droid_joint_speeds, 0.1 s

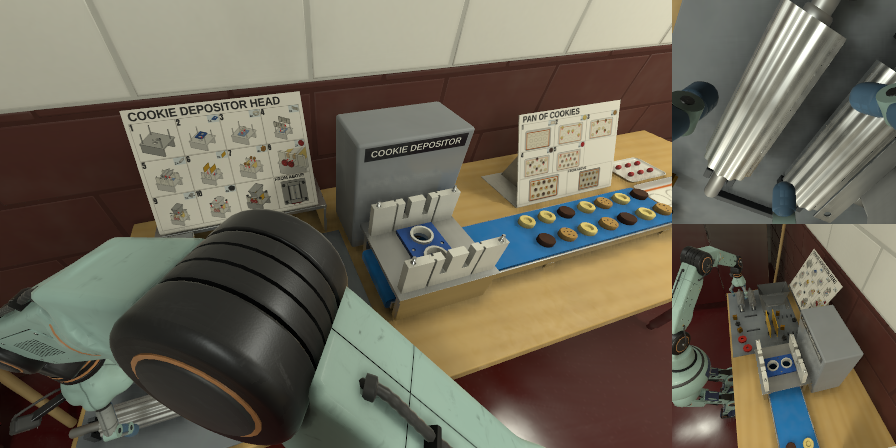R joints -57 37 81 -11 57 62, 302 480 864, 0 -1 -100, 100 1 0, 91, tips 0 -54 147, 46 27 146, -47 27 146. Torso joints 184. Base. Camera 56 186 1437, 68 -21 -70, -29 -96 0

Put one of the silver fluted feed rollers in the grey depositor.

[0.01, 0.00, 0.10, -0.01, -0.10, 0.01, 0.35, 0.000, 0.000, 0.000, 0.000, 0.000, 0.000, 0.000, 0.000, 0.000, 0.000, 0.000, 0.000, 0.00]
